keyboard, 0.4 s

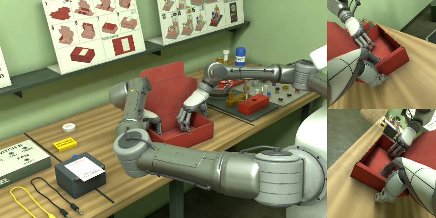R 108 754 1415, 2 100 2, -85 2 -52, 56, tips 12 13 134, 25 84 135, 6 88 135, -12 89 131. L -66 754 1300, -5 100 -3, -82 -6 -56, 3, tips 17 -41 133, 27 -60 134, 7 -61 134, -11 -61 131. Base. Camera 1573, -1 43 90, 100 2 0

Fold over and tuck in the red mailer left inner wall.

R> z3 index 0 2 1 L> f11 w1 k3 j4 x3 thumb 1 0 0
